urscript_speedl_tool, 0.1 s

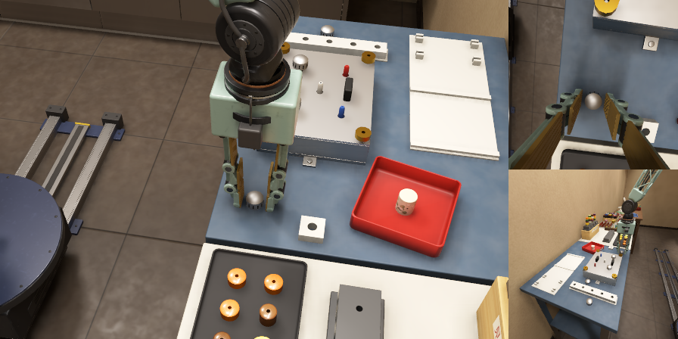R 9 760 632, 0 100 0, 99 0 -17, 42. Camera 782, 1 74 67, 100 -1 0

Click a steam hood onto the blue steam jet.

speedl(in_tool([0.000, 0.000, -0.006, 0.00, 0.00, 0.00]), a=5)
rq_move(252)
